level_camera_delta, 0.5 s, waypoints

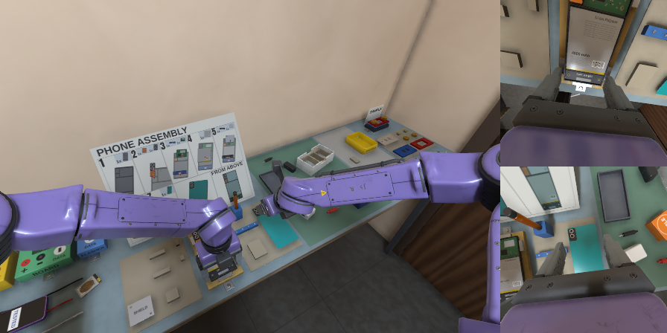R 64 563 461, -19 82 54, 89 -8 45, 71. L -75 613 292, 0 100 0, 88 0 47, 78. Base. Camera 1449, 0 66 75, 100 0 0

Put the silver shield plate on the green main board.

R500500500 L400489451500500500493 B500500500
